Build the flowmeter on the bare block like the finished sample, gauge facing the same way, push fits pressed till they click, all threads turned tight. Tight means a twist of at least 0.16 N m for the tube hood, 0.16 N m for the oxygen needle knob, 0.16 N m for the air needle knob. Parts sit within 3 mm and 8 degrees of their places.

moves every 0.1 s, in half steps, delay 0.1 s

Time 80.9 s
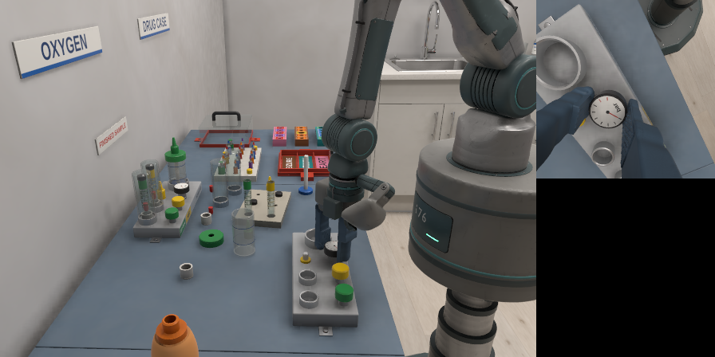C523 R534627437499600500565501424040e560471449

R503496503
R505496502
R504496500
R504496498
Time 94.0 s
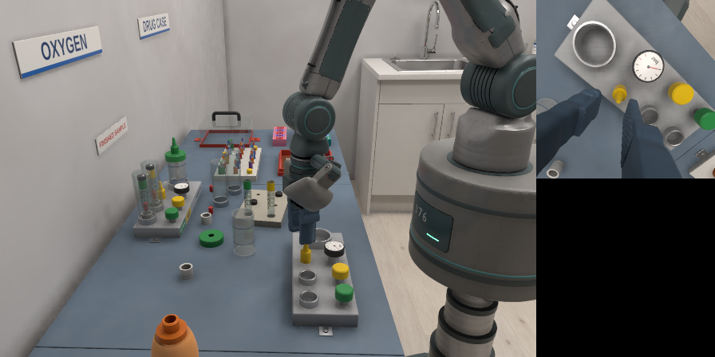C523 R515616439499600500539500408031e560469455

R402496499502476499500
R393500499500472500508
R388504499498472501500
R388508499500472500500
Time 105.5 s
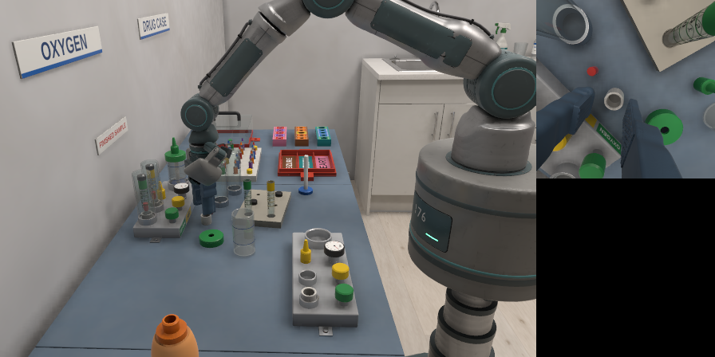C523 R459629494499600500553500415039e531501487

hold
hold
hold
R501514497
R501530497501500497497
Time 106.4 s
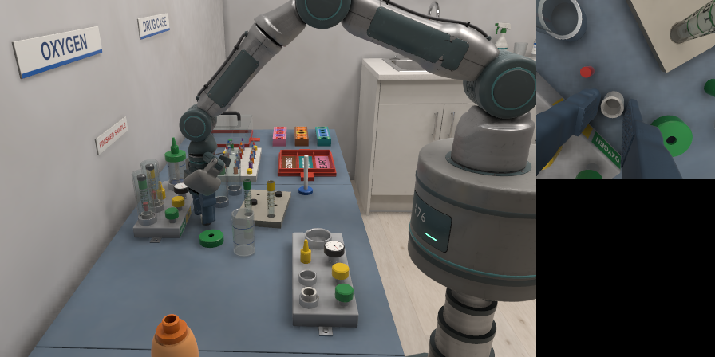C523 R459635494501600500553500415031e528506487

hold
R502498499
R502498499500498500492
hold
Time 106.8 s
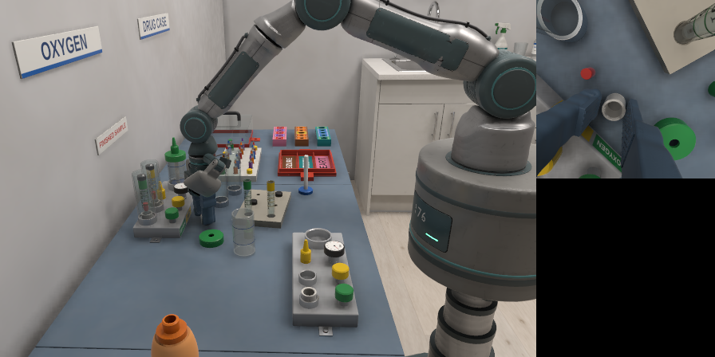C523 R458636495500600500553500415031e528506487

R502496499500500500500
hold
hold
hold
R505466496
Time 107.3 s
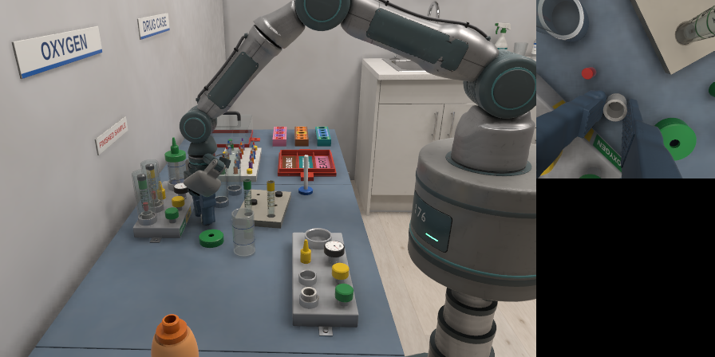C523 R458636495500600500553500415026e528506487

R508432492
R517406479
R531406467
R543414448500498500500
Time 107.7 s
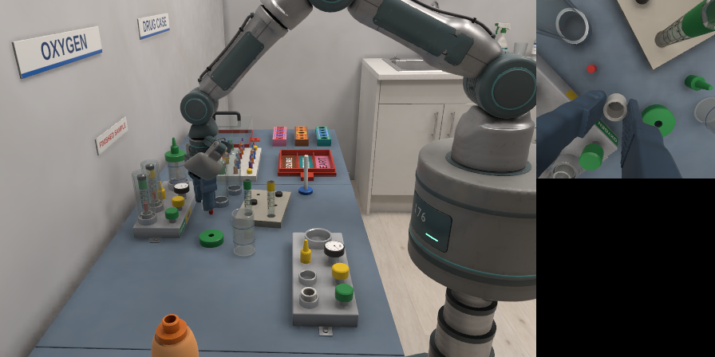C523 R461622492500600500553500415026e532498486

R553428436500496500500
R563444424501496497500
R568458420501496497500
R571472417
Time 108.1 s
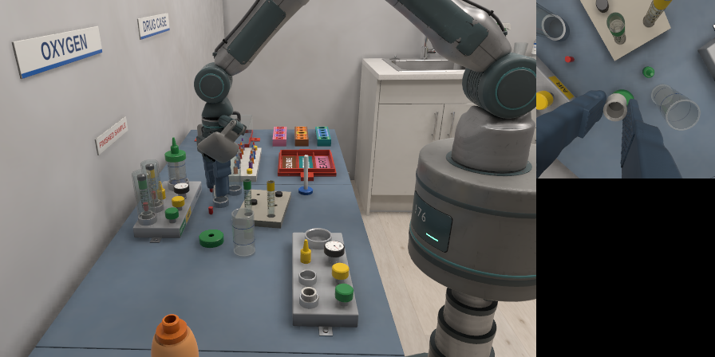C523 R472609478500600501555500416026e542482479

R572480414499496498500
R572488414499496498500
R572494414
R574498415500496500500
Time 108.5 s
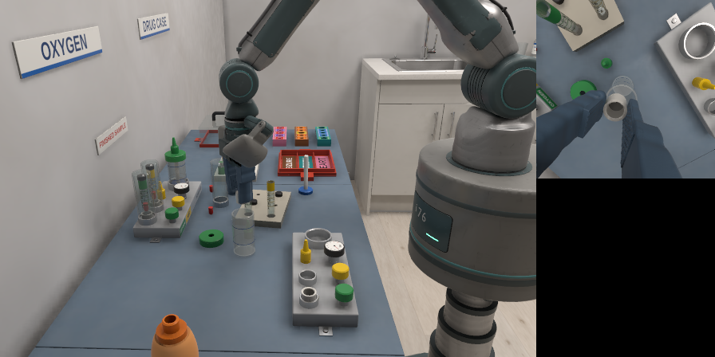C523 R486605461500600501557501418026e551473470

R574500415
R572504414497496499500
R570510415497496499500
R569518418
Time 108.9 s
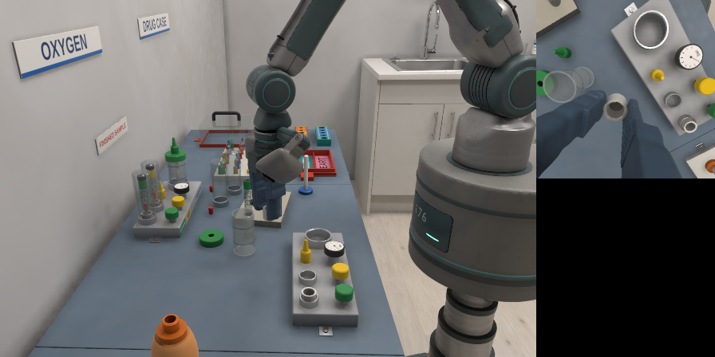C523 R501606442500600501559501419026e559468460

R570526419499496498500
R562540427
R552550440
R535554461498498501500
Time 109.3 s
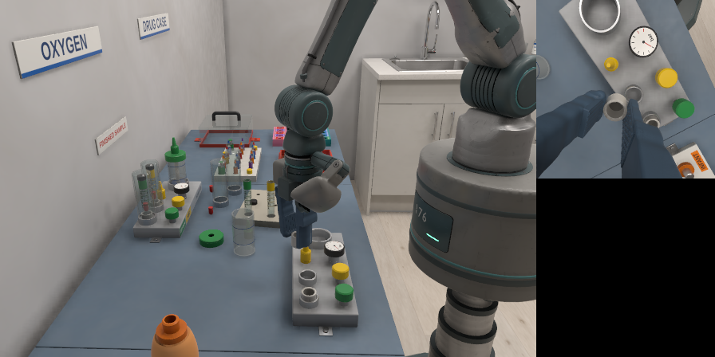C523 R515613426500600501561501421026e562469450

R518548481
R507528495
R503508501
hold
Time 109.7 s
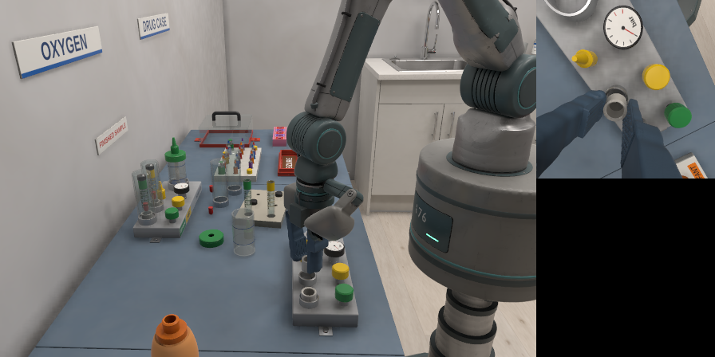C523 R518622422500600501562501421026e559474444

hold
R501498502
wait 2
R500498504
hold
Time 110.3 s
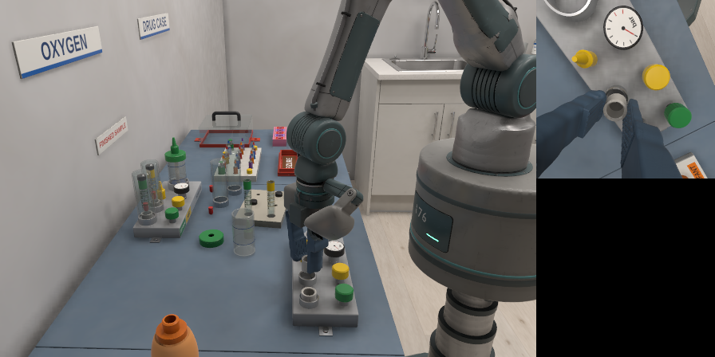C523 R518622422500600500562500421026e559474444

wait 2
R503498501
R503502501
R501508502
R501510502
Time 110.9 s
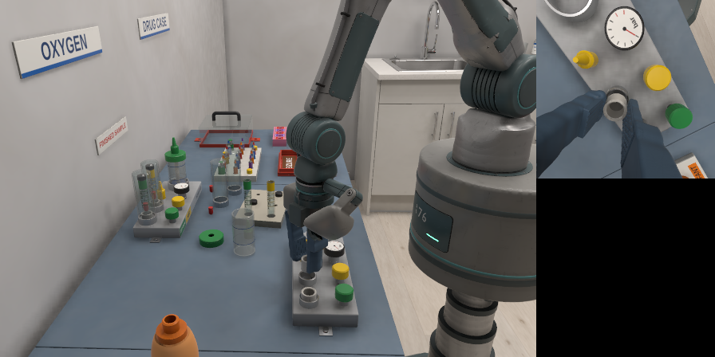C523 R518622422500600500562500421026e558474444

R501510502
R501508502
R501508502
R501508502
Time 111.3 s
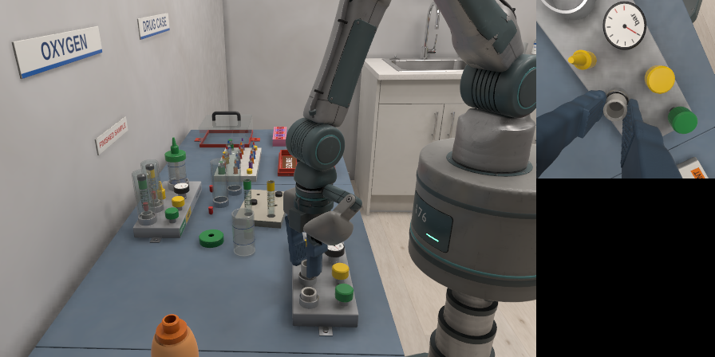C523 R518625422500600500562500421026e557476443

R501510502
R501508502
hold
hold
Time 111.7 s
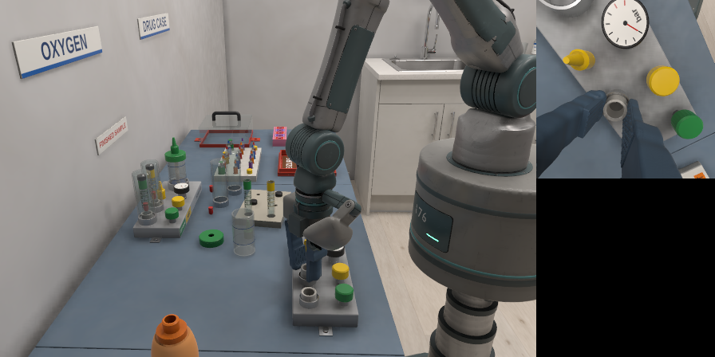C523 R518627422500600500562500421026e555478442

R503498501500500500510
hold
hold
hold
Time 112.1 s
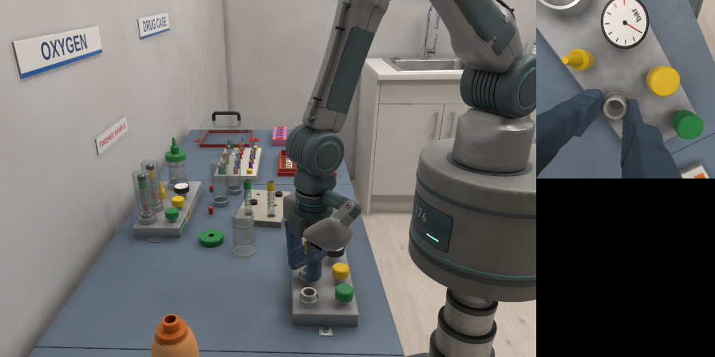C523 R518627422500600501562500421036e556478442

hold
R502498499
R504496498
R504496498
R502496499
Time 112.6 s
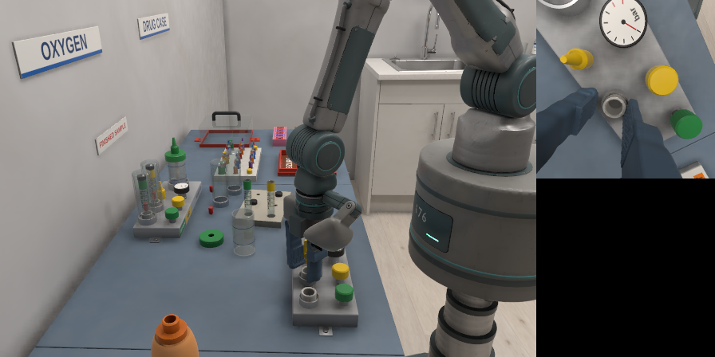C523 R518627422500600501562500421036e556478442

hold
hold
R501468506
R496440515
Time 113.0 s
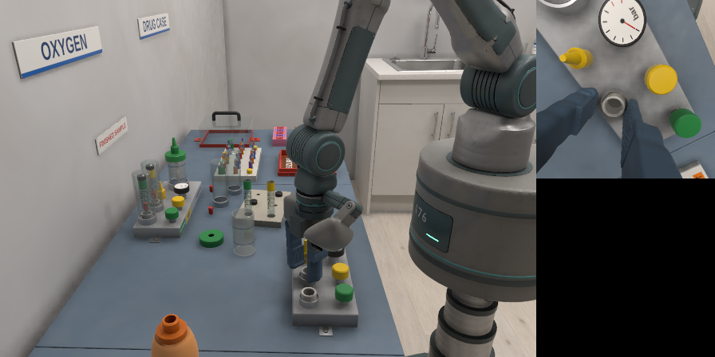C523 R518627422500600501562500421036e556477442

R486426539500496500500
R478432564499494498500
R468444586499492498500
R464456597500492500500
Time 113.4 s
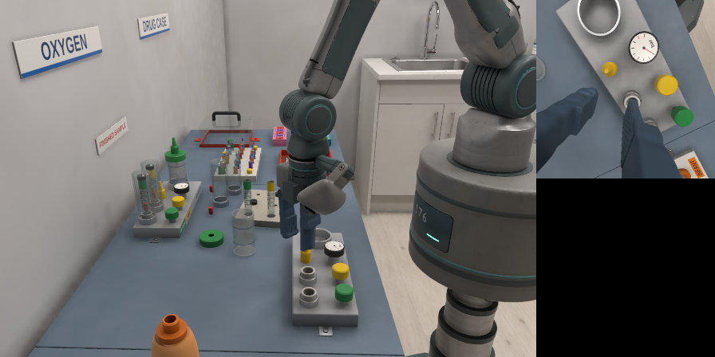C523 R514612431500600500564500423036e562469450

R461468600500490500500
R460474603500490500497
R461482605502490499500
R461486605503490501500
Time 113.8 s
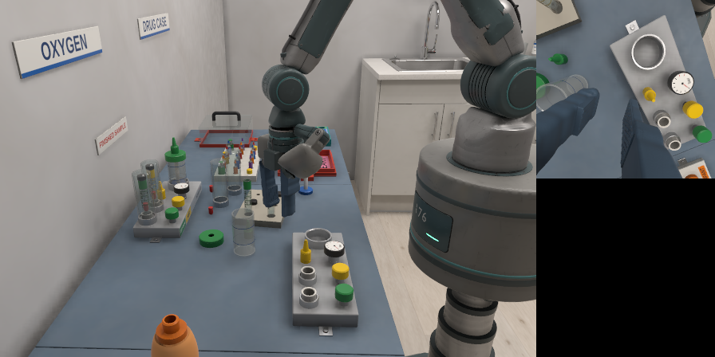C523 R506606452501600499569499428033e562466463

R459490605503490501500
R459492605503490501500
R459494605501490502500
R460494603500490500500
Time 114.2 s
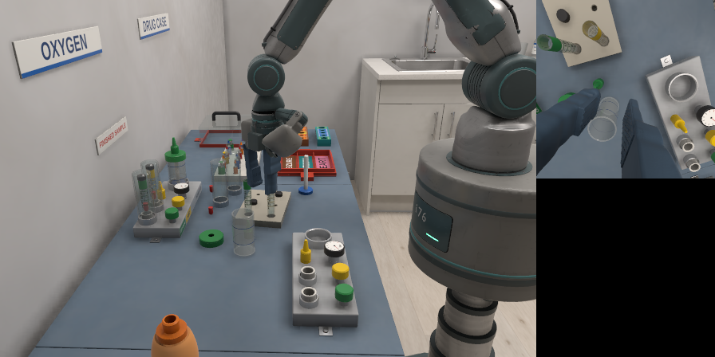C523 R497604474501600500574499433033e558467475

R461496600502490499500
R464500592503492501500
R472506571503494501500
R482512549503496501500
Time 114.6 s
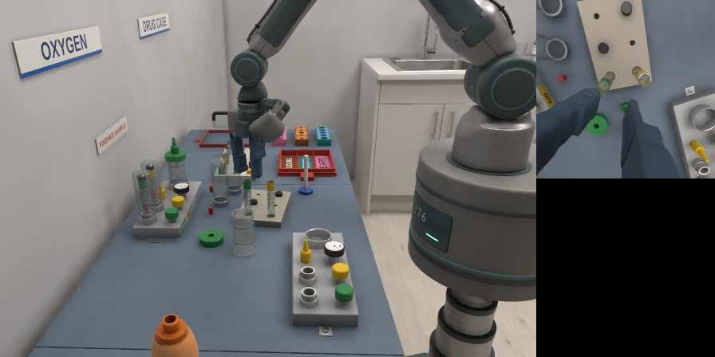C523 R488604495501600499579499438033e554471485

R493508523
hold
R501496497
hold
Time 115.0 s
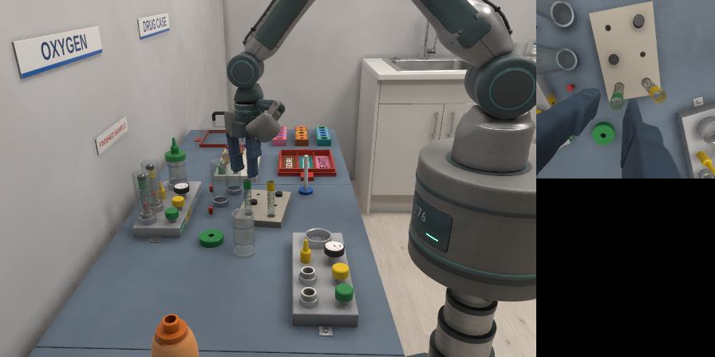C523 R487606500501600500579499439033e552473489

R501502497500500500497
R500520496
R499538494499500503495
R500546496
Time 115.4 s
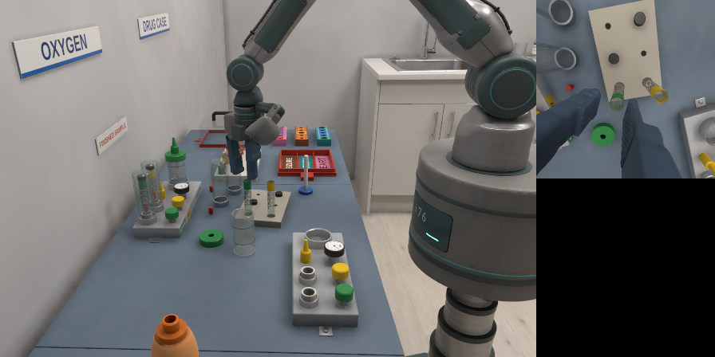C523 R486609499501600500579499439028e551474489

R500538500501500502496
R501520502
R498504501
hold
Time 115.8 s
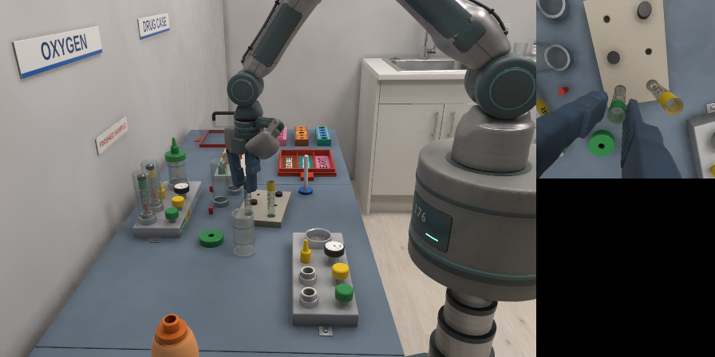C523 R486616499500600500579500439024e547478489

hold
R502498499500500500491
hold
hold
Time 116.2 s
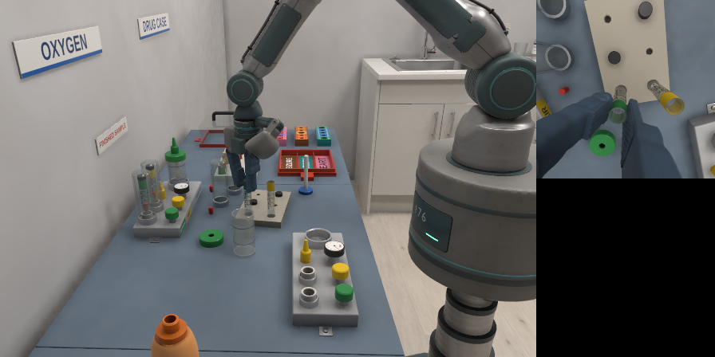C523 R485616499500600500580500439018e547479489

hold
hold
hold
R505496496
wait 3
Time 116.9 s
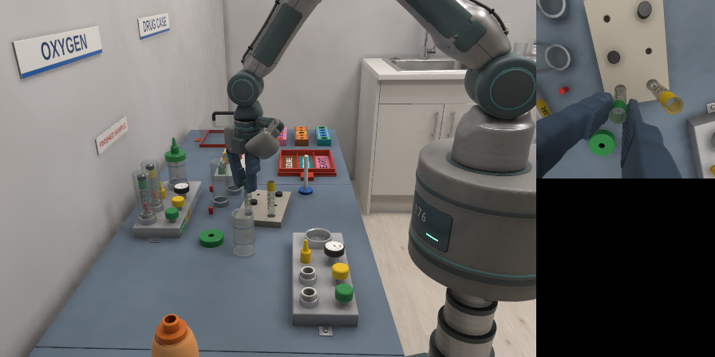C523 R486616499500600500579500439018e547478489

R504466498
R504432494
R509406481500498500500
R515406460500496500500
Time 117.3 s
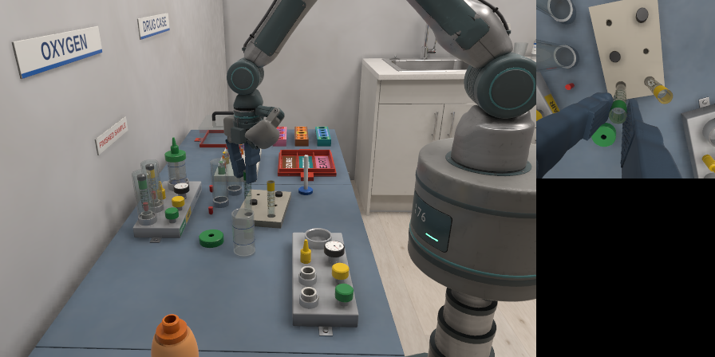C523 R486607498500600500580500439018e550475488

R522416436500494500500
R529430417499492498500
R535448406499492498500
R537464399499492498500
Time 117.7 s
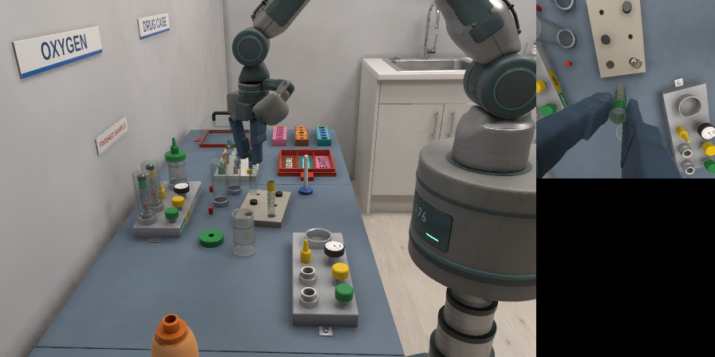C523 R491591484500600500582501443018e562465481

R539476394499490498500
R539482394498490501500
R539488394498490501500
R539494394497490499500
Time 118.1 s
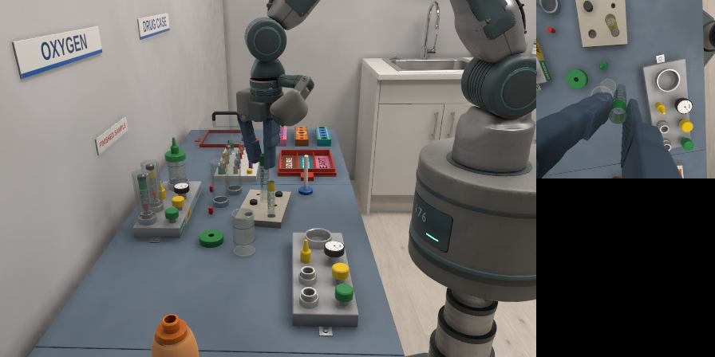C523 R498586462499600501586501449018e569460472

R538498392499490498500
R539502394499492498500
R540504393498492501500
R539508394498490501500
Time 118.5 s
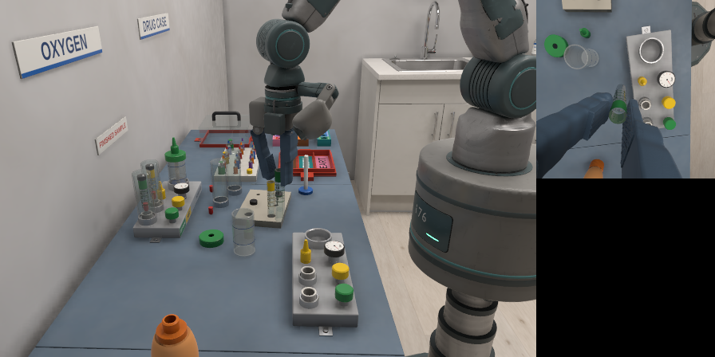C523 R506586440500600501589500455018e573458463

R537514394498490501500
R536520397497490499500
R534532404497492499500
R529542417497494499500
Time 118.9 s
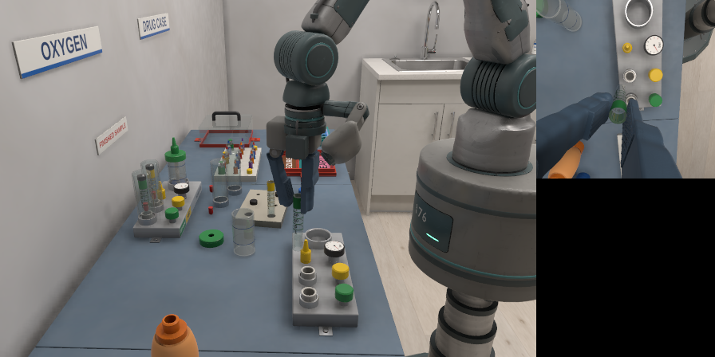C523 R514590418500600501592501461018e575460453

R521548443497496499500
R511544469498496501500
R505528491
hold
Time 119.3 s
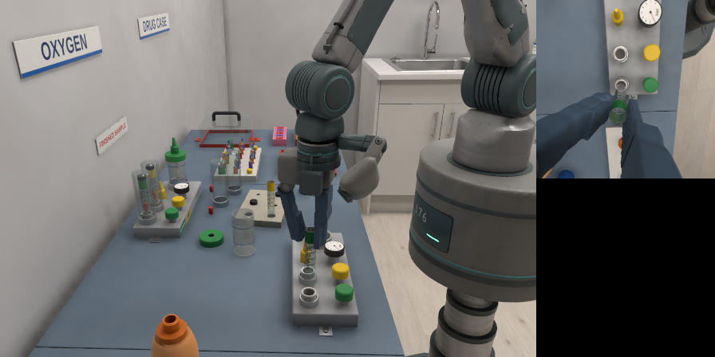C523 R517600407500600501593500464018e571465444

hold
R501496502
hold
hold
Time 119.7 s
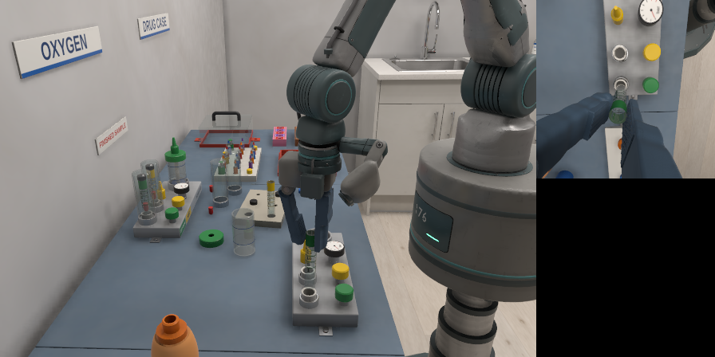C523 R518600407500600500593500464018e571465443

R500498504
hold
hold
hold
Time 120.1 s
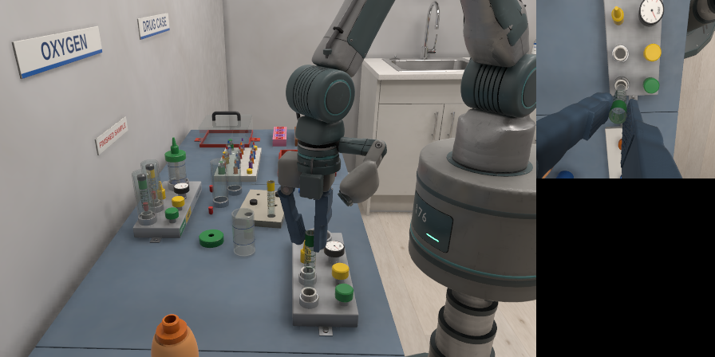C523 R517600407500600500593500464018e571465443

hold
R502502504
R502506504
R501508506
R502508505
R502510504
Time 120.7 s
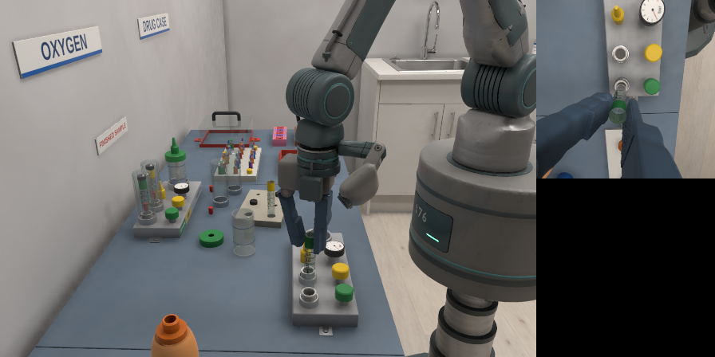C523 R517602408500600500593500464018e570466443

R501510502
R501508502
R501508502
R503510503
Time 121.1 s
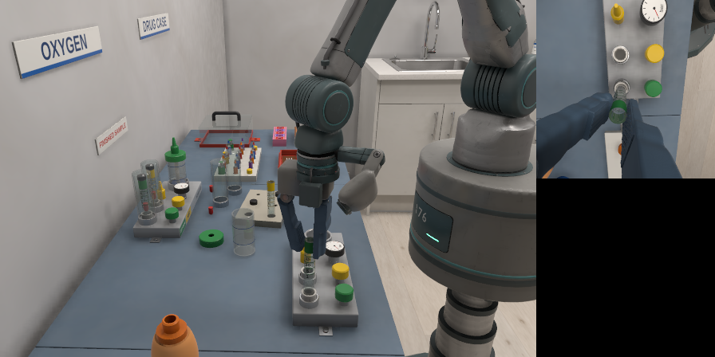C523 R517604408500600500593500464018e569467442

R503510503
R503510501
R501508502
R501508502
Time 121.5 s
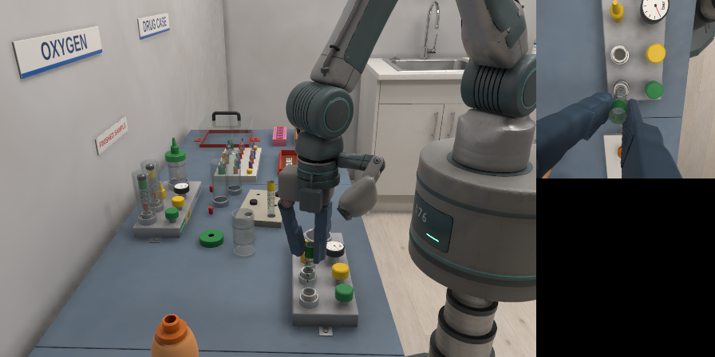C523 R517607408500600500593500464018e568468441

R502506504
hold
hold
hold
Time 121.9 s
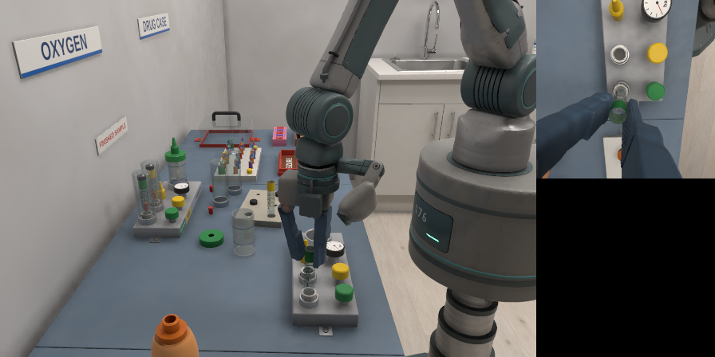C523 R517609408500600500593500464018e567469441

R501498502500500500510
hold
hold
hold
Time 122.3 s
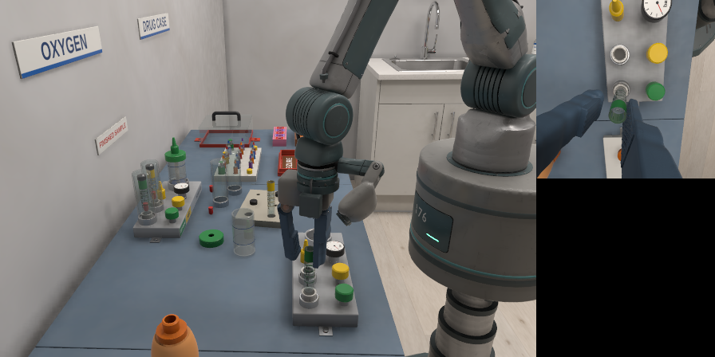C523 R517609408500600500593500464028e567469441

R503496501
R504496500
R505494502
hold
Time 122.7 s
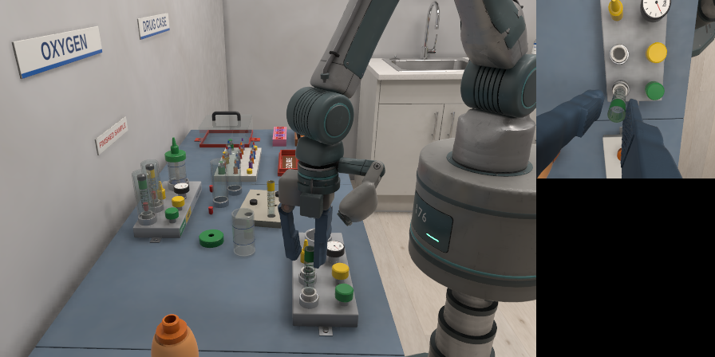C523 R518608408500600500593500464028e567469441

R503496501
hold
hold
hold
